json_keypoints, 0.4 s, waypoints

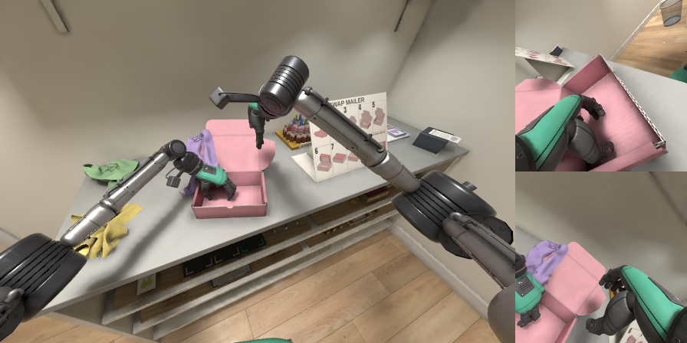R 577 -52 255, 26 2 -97, 96 10 26, 67, tips 15 6 124, 21 88 126, 4 88 125, -13 89 122, -27 90 109. L 563 79 17, 1 -1 -100, 0 100 -1, 51, tips 15 -14 124, 24 -79 125, 6 -81 125, -9 -40 66, -21 -39 60. Base. Head -6 33. Camera 146 -9 491, 75 -8 -66, -10 -99 1
{"right": {"points": [546.4, -54.1, 370.6, 535.2, -56.2, 243.4, 619.0, -47.9, 265.7], "thumb": [15.0, 5.8, 124.4], "index": [20.6, 87.6, 125.7], "middle": [4.0, 88.2, 125.1], "ring": [-12.6, 88.7, 121.7], "little": [-27.2, 90.1, 108.9]}, "left": {"points": [561.1, 79.7, 137.0, 562.6, 114.2, 16.8, 562.6, 43.5, 17.3], "thumb": [15.0, -14.3, 123.8], "index": [23.7, -79.5, 125.2], "middle": [5.8, -80.6, 125.1], "ring": [-9.5, -40.4, 65.9], "little": [-21.2, -39.2, 59.7]}, "base": [0.0, 0.0, 0.000], "head": [-0.102, 0.579]}

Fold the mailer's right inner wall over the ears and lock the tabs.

{"right": {"points": [549.4, -54.1, 369.1, 537.9, -56.2, 242.0, 621.6, -47.9, 264.1], "thumb": [15.1, 5.6, 124.4], "index": [20.6, 87.7, 125.7], "middle": [4.0, 88.3, 125.1], "ring": [-12.6, 88.6, 121.7]}, "left": {"points": [561.4, 82.1, 136.2, 562.2, 117.5, 16.4, 561.6, 47.8, 16.1], "thumb": [14.0, -16.3, 124.8], "index": [23.7, -81.5, 125.7], "middle": [5.9, -80.5, 126.1], "ring": [-9.5, -40.4, 66.0], "little": [-21.1, -39.3, 59.7]}, "base": [0.0, -0.1, 0.000], "head": [-0.099, 0.579]}
